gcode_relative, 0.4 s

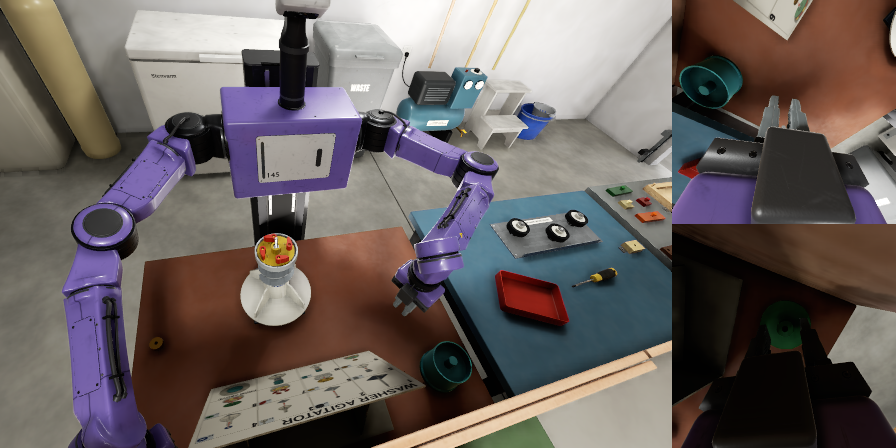R 689 -354 37, 22 13 -97, 50 -87 0, 44. L 525 183 184, 0 0 -100, -91 -42 0, 17. Base. Camera 761 -153 829, -59 29 -75, 28 95 15

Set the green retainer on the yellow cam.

T1 G91 G1 X0.0 Y-0.3 Z-7.4
